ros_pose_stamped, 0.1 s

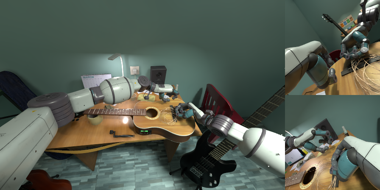R 656 -266 111, 32 83 -45, 93 -37 -3, 0, tips 23 51 131, 28 64 134, 9 55 84. L 750 -269 130, 0 -50 -86, 1 86 -50, 5, tips 24 -40 133, 27 -76 135, 8 -54 93. Base. Head -6 40. Camera 225 -8 636, 76 -8 -64, -10 -99 0
right_pose: {position: {x: 0.6564, y: -0.2664, z: 0.1113}, orientation: {x: -0.709, y: -0.472, z: -0.426, w: 0.305}}
right_gripper: {position: 0.0000}
right_thumb: {thumb_x: 0.0225, thumb_y: 0.0513, thumb_z: 0.1308}
right_index: {index_x: 0.0284, index_y: 0.0643, index_z: 0.1336}
right_middle: {middle_x: 0.0089, middle_y: 0.0547, middle_z: 0.0841}
left_pose: {position: {x: 0.7497, y: -0.2694, z: 0.1302}, orientation: {x: -0.003, y: -0.966, z: 0.260, w: 0.001}}
left_gripper: {position: 0.0047}
left_thumb: {thumb_x: 0.0241, thumb_y: -0.0401, thumb_z: 0.1335}
left_index: {index_x: 0.0267, index_y: -0.0763, index_z: 0.1354}
left_middle: {middle_x: 0.0084, middle_y: -0.0542, middle_z: 0.0932}
base: {forward: 0.0000, left: 0.0000, turn_left: 0.000}
head: {pan: -0.100, tilt: 0.700}

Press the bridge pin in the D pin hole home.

right_pose: {position: {x: 0.6565, y: -0.2654, z: 0.1053}, orientation: {x: -0.709, y: -0.472, z: -0.426, w: 0.305}}
right_thumb: {thumb_x: 0.0245, thumb_y: 0.0583, thumb_z: 0.1268}
right_index: {index_x: 0.0304, index_y: 0.0573, index_z: 0.1296}
right_middle: {middle_x: 0.0089, middle_y: 0.0544, middle_z: 0.0806}
left_pose: {position: {x: 0.7497, y: -0.2694, z: 0.1297}, orientation: {x: -0.003, y: -0.966, z: 0.260, w: 0.001}}
left_gripper: {position: 0.0043}
left_thumb: {thumb_x: 0.0241, thumb_y: -0.0409, thumb_z: 0.1328}
left_index: {index_x: 0.0266, index_y: -0.0764, index_z: 0.1355}
left_middle: {middle_x: 0.0082, middle_y: -0.0541, middle_z: 0.0934}
base: {forward: -0.0001, left: -0.0002, turn_left: 0.000}
head: {pan: -0.101, tilt: 0.700}
